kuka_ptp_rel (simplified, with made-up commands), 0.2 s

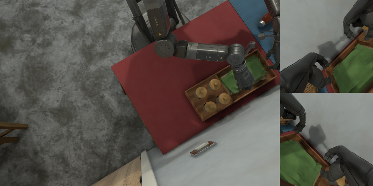R joints 42 15 -41 82 12 -70 37, 601 -106 905, 10 0 -99, 99 3 10, 32, tips 15 23 124, 24 71 125, 6 71 125, -10 40 66, -21 39 59. L joints 47 14 -42 72 29 -59 12, 625 73 907, 10 -4 -99, -92 38 -11, 32, tips 15 -23 125, 24 -70 126, 6 -70 125, -10 -40 66, -22 -40 59. Torso joints 372. Base. Camera 454 -646 2057, -12 11 -99, 66 75 0

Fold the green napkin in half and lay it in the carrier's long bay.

R: PTP_REL {A1 -3.17, A2 2.47, A3 0.59, A4 11.08, A5 -0.05, A6 -7.54, A7 1.81}
R: GRIP(32.5)
L: PTP_REL {A1 -3.39, A2 4.56, A3 1.02, A4 11.86, A5 0.15, A6 -6.61, A7 3.22}
L: GRIP(32.2)
